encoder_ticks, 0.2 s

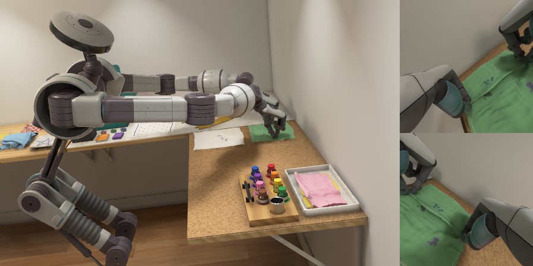R joints 113 1 -97 63 51 -62 69, 899 222 26, 0 1 -100, 99 10 0, 0, tips 21 47 152, 26 60 154, 9 56 79. L joints 93 53 -62 75 66 -53 12, 909 430 26, 0 0 -100, -99 15 0, 0, tips 21 -42 153, 26 -59 153, 9 -56 78. Torso joints 377. Base. Camera 589 -1621 759, -3 94 -34, 99 -2 -13
3338,2059,944,2766,2634,1343,2832,0,21,47,152,26,60,154,9,56,79,3102,2649,1340,2902,2795,1447,2183,0,21,-42,153,26,-59,153,9,-56,78,377,0,0,2048

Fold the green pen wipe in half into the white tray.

3345,2061,950,2771,2638,1335,2827,0,23,57,149,28,50,150,9,56,79,3109,2651,1344,2907,2796,1436,2183,0,23,-57,149,28,-48,149,9,-55,79,377,0,0,2048
